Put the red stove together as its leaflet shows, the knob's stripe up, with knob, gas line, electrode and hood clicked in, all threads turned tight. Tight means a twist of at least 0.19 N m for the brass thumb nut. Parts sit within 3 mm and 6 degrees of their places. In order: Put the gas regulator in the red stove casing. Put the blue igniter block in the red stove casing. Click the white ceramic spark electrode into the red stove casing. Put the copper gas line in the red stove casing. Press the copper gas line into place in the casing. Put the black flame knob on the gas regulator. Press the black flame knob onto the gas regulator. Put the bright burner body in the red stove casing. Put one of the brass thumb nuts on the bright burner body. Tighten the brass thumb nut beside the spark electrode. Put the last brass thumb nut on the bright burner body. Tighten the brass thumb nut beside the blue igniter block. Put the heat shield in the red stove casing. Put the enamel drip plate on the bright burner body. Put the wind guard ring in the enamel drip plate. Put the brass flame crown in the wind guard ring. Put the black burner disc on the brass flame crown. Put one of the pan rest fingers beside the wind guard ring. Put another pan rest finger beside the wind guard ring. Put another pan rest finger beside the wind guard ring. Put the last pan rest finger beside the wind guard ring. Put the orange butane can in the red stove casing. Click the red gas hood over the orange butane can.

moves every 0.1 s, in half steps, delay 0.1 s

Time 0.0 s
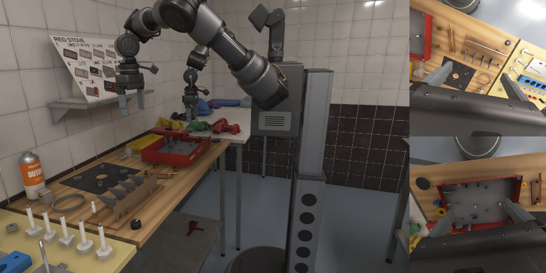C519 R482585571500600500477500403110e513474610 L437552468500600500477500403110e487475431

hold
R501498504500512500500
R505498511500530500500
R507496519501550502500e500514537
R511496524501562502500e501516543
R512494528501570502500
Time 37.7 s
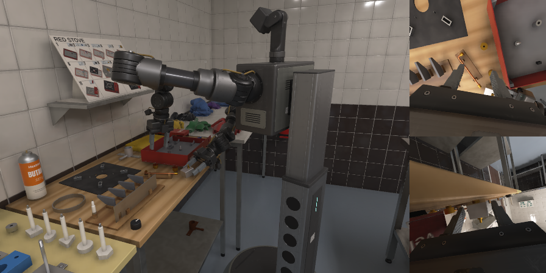C519 R478630512429540442564500423060e543587614 L445604521484599507578508563060e438515463

R500500500500500500460
R500500500500500500460
R500500500500500500460
hold
R500500500500500500460
R500498500500500500490
R502498499500500500490
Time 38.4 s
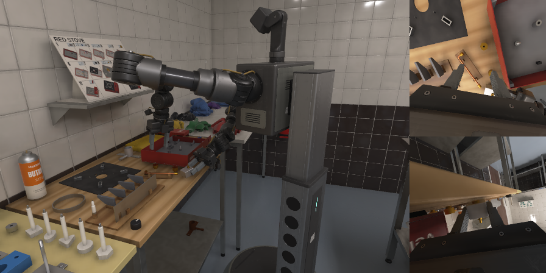C519 R478630512429540442564500423040e543587614 L445604521484599507578508563060e438515463

R505484503504500501490
R510464508509498502500
R524452520522492506500
R541456537538484510500e473420538
R553458552553476513500e466390542
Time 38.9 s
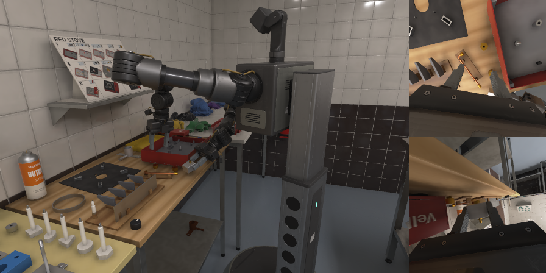C519 R483623515431546445567513427039e540578619 L445604521484599507578508563060e438515463

R558458563561472512500e462368537
R555456572564468514500e464348528
R549458582565464511500
R538456593567462509500
R528454602566460507500
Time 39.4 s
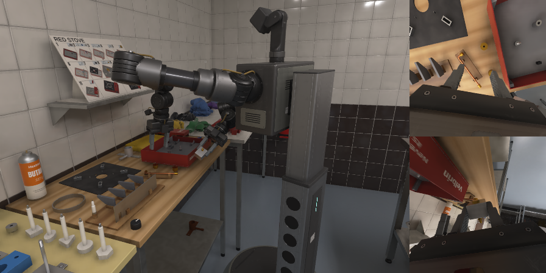C519 R495612533439566456579551465039e533542626 L445604521484599507578508563060e438515463

R518456611563458504500e516340514
R511458617563458502500
R504462623562456500500
R500468622559452496500
R497478619556450493500
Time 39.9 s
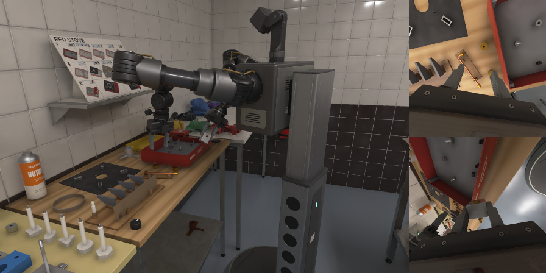C519 R498603562451583475580555525039e540510631 L445604521484599507578508563060e438515463

R494488614554448492500e537434513
R496500607553448490500e523450502
R496508599551448488500e513464494
R497516588546448487500e503480489
R499522579542450487500e496488485
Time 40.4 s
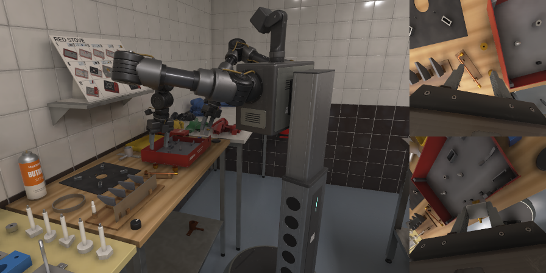C519 R497603587466594495560526576039e545499632 L445604521484599507578508563060e438515463

R499526566536456486500e489496482
R501528556530462488500e487500483
R502532539522470490500
R501536527514480492500
R502528514507490496500e488530503
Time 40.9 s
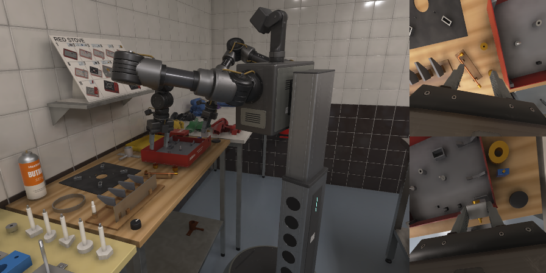C519 R497611600475596508536502593039e542500628 L445604521484599507578508563060e438515463

hold
R501502502
R502498499500500500500
hold
R499500498
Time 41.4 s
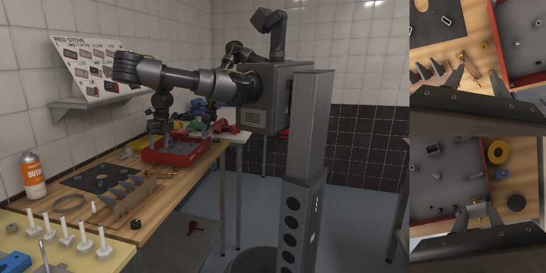C519 R497613600475597509534500594039e542503629 L445604521484599507578508563060e438515463

R499504498
R502506499
R502508499
R502510499
R500512500
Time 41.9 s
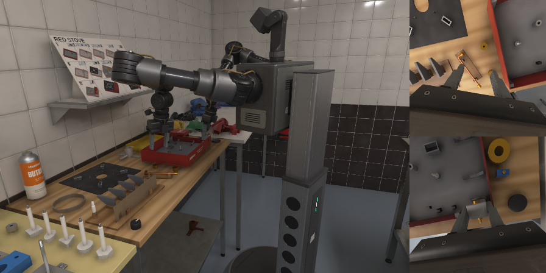C519 R497615600476597509534500594039e541504629 L445604521484599507578508563060e438515463

R500510500
R500510500
R502512499
R502512499
R502512499e499522511
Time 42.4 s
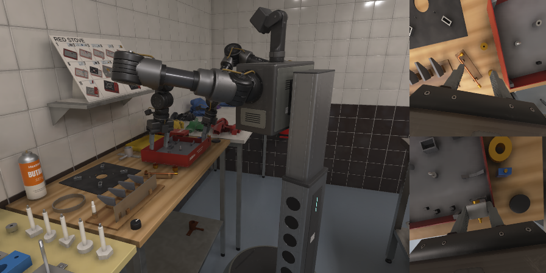C519 R497618600476597509534500594039e540507630 L445604521484599507578508563060e438515463

R500510500e500526515
R500500500e500500500
hold
hold
hold
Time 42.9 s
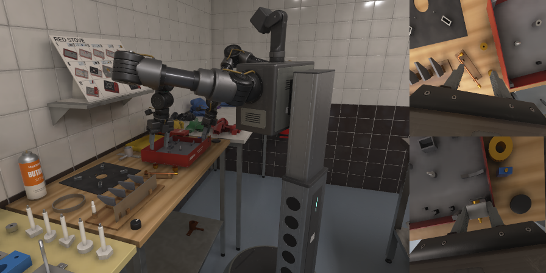C519 R497618600476597509534500594039e540508630 L445604521484599506578508563060e438515463

hold
hold
hold
R500498500
R501500502
hold
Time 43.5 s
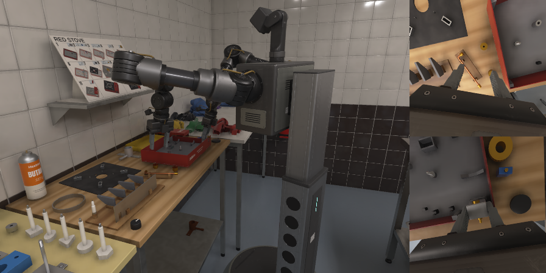C519 R497618600476597509534500594039e540508630 L445604521484599507578508563060e438515463

R499502504
R499502504
R501502504
R502502501
R504502499
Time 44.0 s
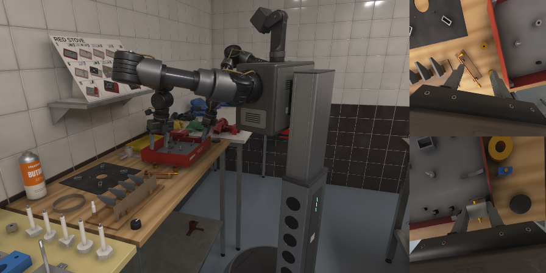C519 R497619601475597508534500594039e540509631 L445604521484599507578508563060e438515463

R503500497
R503500495
R498500494
R495500497
R493500498
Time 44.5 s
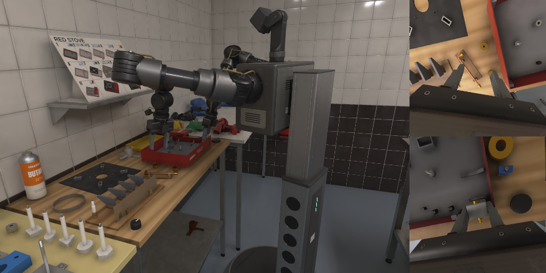C519 R497619600476597509534499594039e539509630 L445604521484599507578508563060e438515463

R494502500
R494502502
R495500505
R498500507
R500500508
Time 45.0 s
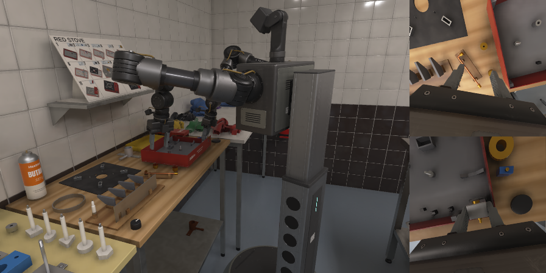C519 R497619600476597509534500594039e540509631 L445604521484599507578508563060e438515463

R501500504
R502500499
R501500498
hold
hold
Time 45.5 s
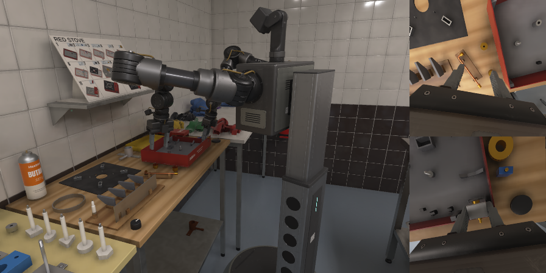C519 R497620600475597509534500594039e540510630 L445604521484599507578508563060e438515463

hold
R500500500
R500502500
R500506500
R500508500
R500508500e501518510
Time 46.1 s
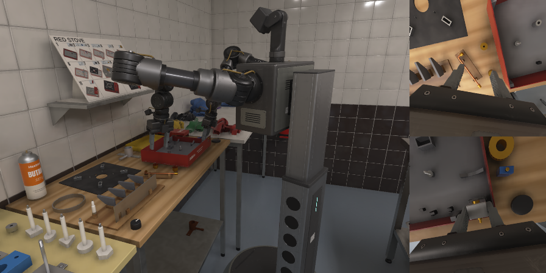C519 R497621600475597509534500594039e539511631 L445604521484599507578508563060e438515463

R500508500e502524514
R502508499e502524514
R502508499
R502510499
R500510500
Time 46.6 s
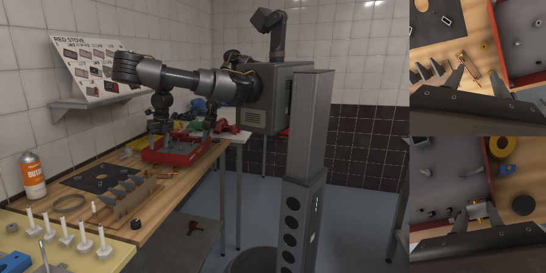C519 R497623600475597509534500594039e539515633 L445604521484599507578508563060e438515463

R500508500
hold
hold
R500500500500500500510 L500500500500500500493
R500500500499500498506
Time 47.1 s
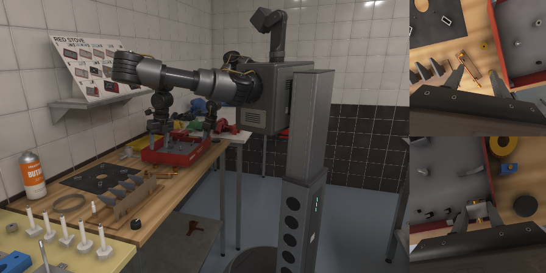C519 R497624600475597509534500594039e539516633 L445604521484599507578508563060e438515463

hold
hold
hold
R504486499 L510500520500498500500
R506462498 L522504550499494498500
R519440509 L533508584501490498500
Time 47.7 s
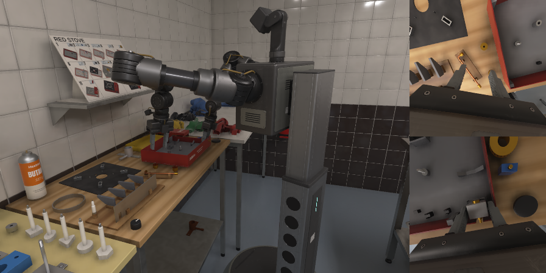C519 R497623600476597509534500594045e540514633 L446604523484599507577508563053e437514469

R539430529502498499500 L541512607501488496500
R566436551503498497500 L548512622501488496500e502486651
R585450570503498495500 L553514627500488494500
R599468583502498493500e584458566 L553514628500488494500
R604480586502498493500e591468569 L553514628501488496500
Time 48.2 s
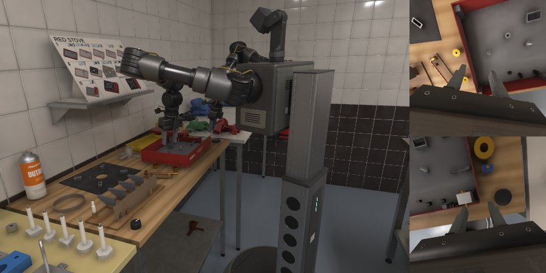C519 R511608611478597510533498594045e555501644 L457608550488599505570505571053e438512504

R606486585502500493500e597478567 L552512629501490496500
R607490583502502493500e608502576 L551514627501490496500
R610492584502504491500e618516578 L552514629501488498500
R611498582502504491500e626530576 L555518628501488498500
R611500582502504491500e634532565 L553518628501488498500
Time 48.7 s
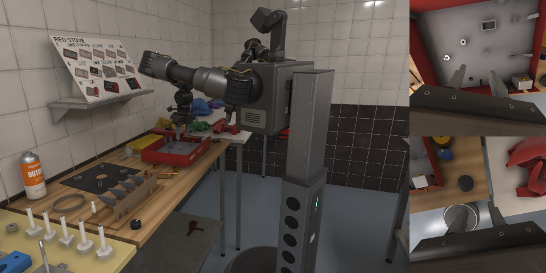C519 R537605631483598512533494594045e582501662 L469611582491599504563503577053e449516536

R611498582502502491500e641530553 L553520627503486497500
R604496578502502493500e642538542 L549520619504486499500
R598496573504502493500e634536530 L547522612502486499500
R588498565504500493500e621530517 L542522603502488499500
R576498560502500493500e602518503 L537522590502488499500
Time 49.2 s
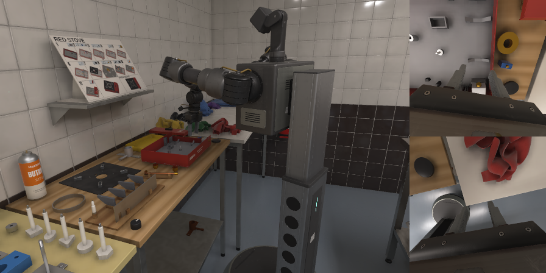C519 R563605650489598514535491593045e617509672 L482617611492600503554501584053e469524559

R561498548 L527522569502490501500
R550498538503500495500 L518526551502492501500
R533498524 L508520531
hold
L497502503
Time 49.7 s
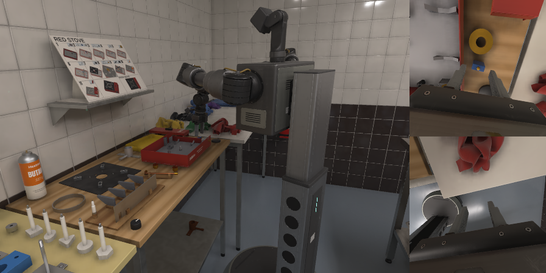C519 R576605660492599515534488593045e632512672 L488622626492600504548501588053e480529568

L498500499
R500500500
hold
hold
L501514498500502500500
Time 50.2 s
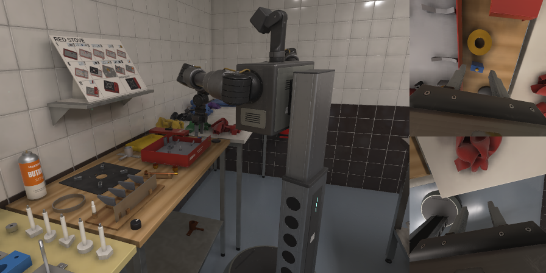C519 R576605660493599515534488593045e632512672 L488622626492600504548500588053e480529568

L501526496499504498500
L501534496499504498500
L498530499
L498524501
L500518500
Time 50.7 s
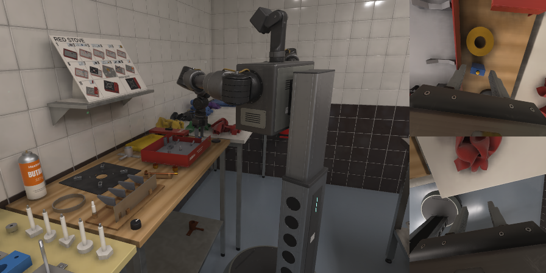C519 R576605660493599515534488593045e632512672 L488628625493600504550500586053e480534568

L502510499
hold
hold
hold
L499500498500500500460
L500500500500500500460
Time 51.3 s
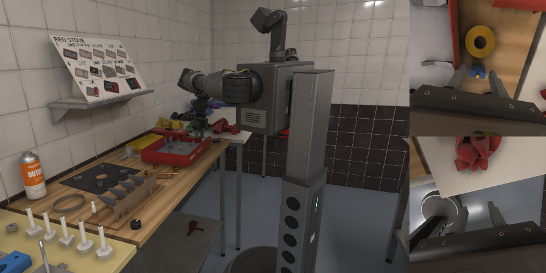C519 R576605660493599515534488593045e632512672 L488630625493600504550500586053e480535568

L500500500500500500460
L500500500500500500460
L499500498500500500468
hold
L498486499
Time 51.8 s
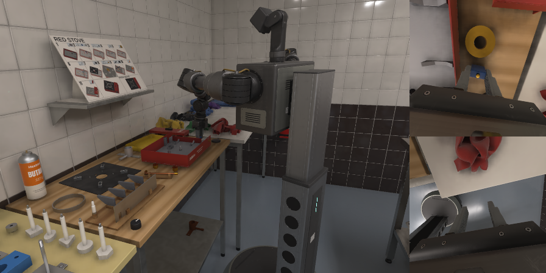C519 R576605660493599515534488593045e632512672 L488630625493600504550500586031e480535568

L498462501
L490436494
L477418485500498500500
L452416469500494500500
L422428451499490498500
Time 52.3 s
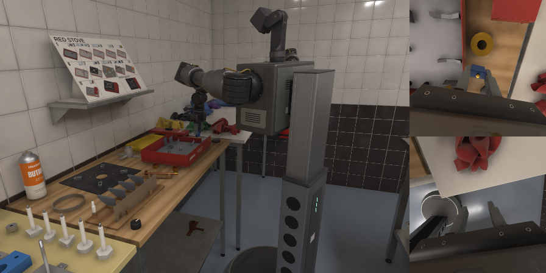C519 R576605661492599515534488593045e632512672 L484615623492600504549500587031e475525564

L403458433499484498500
L396490421500482500500e417482423
L400516415501482502500e424498425
L408524419501486502500
L420528428
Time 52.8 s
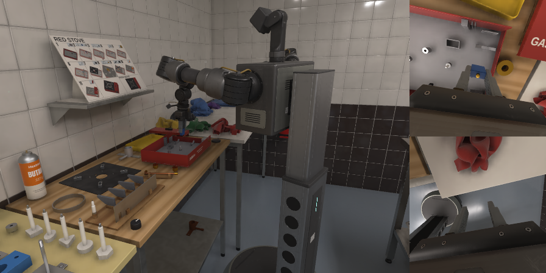C519 R576605660493599515534488593045e632512672 L460613604492600504537499593031e456521546

L429528438500494500500
L446532453
L462534467
L481530482
L492516494
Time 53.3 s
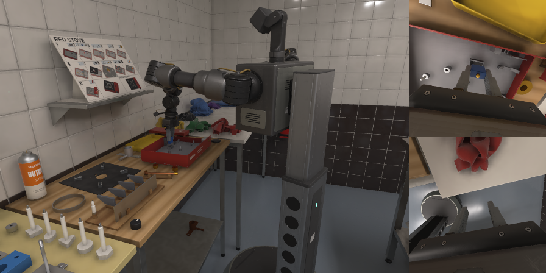C519 R576605660493599515534488593045e632512672 L448620593492600504534499594031e448526536

hold
L500498500
hold
hold
L502502499500498500500
L502506501
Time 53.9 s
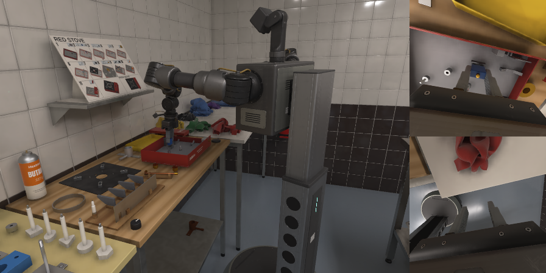C519 R576605660493599515534488593045e632512672 L447621593492600504534499594031e448526536

L502510501498498501500
L500510500
L500512500
L500512500
L502512499
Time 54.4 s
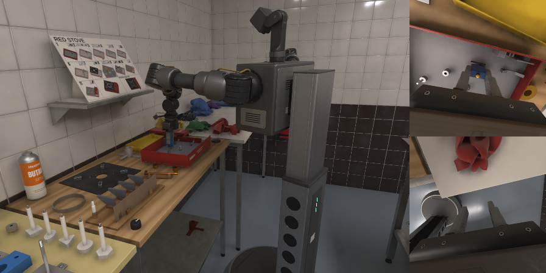C519 R576605660493599515534488593045e632512672 L447623594491600503533500594031e448528537

L500500500
hold
L500500500
hold
hold
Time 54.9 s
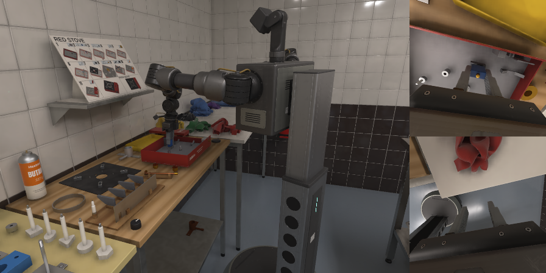C519 R576605660493599515534488593045e632512672 L447623594491600503533500594031e448528537

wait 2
L499500498
L499502498
L499502496
L498504494
hold
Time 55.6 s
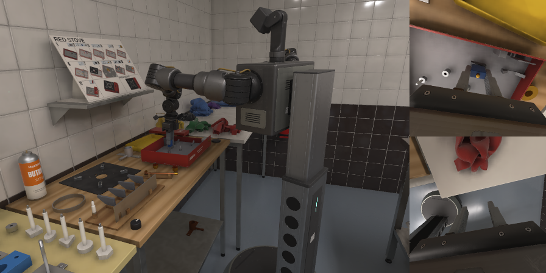C519 R576605660493599515534488593045e632512672 L448624593491600503533500594031e448528537

L496504499
L496504501
L497504503
L499502504500500500500
L501502504
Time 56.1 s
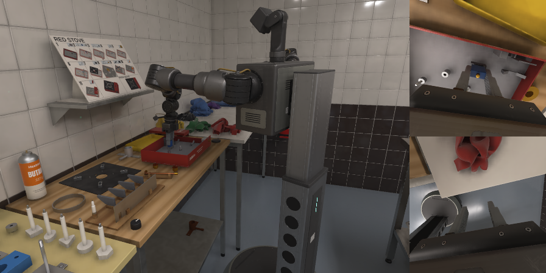C519 R576605660492599515534488593045e632512672 L447625593492600502533500594031e448529537

L503502503
L504502501
L506502498
L505502496
L505504495
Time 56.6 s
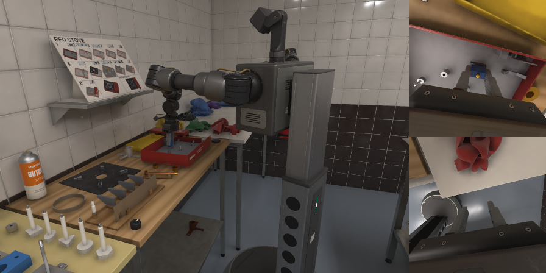C519 R576605660493599515534488593045e632512672 L448625593491600503533500594031e448529537

L502504493
L500502494
L496500495
L498502499
L500502500
